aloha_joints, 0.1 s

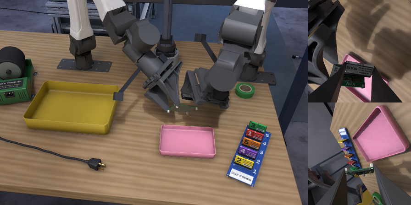R joints 47 3 124 3 74 -96, 369 41 112, 30 73 -62, -35 -52 -78, 49. L joints 21 13 94 67 64 40, 321 93 127, -8 -43 -90, -32 86 -39, 47. Camera 952 61 644, -74 -8 -67, -11 99 0
[0.367, 0.234, 1.646, 1.174, 1.123, 0.696, 0.62, 0.823, 0.053, 2.163, 0.054, 1.288, -1.673, 0.65]

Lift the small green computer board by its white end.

[0.369, 0.233, 1.647, 1.171, 1.121, 0.742, 0.49, 0.831, 0.045, 2.176, 0.027, 1.303, -1.686, 0.52]
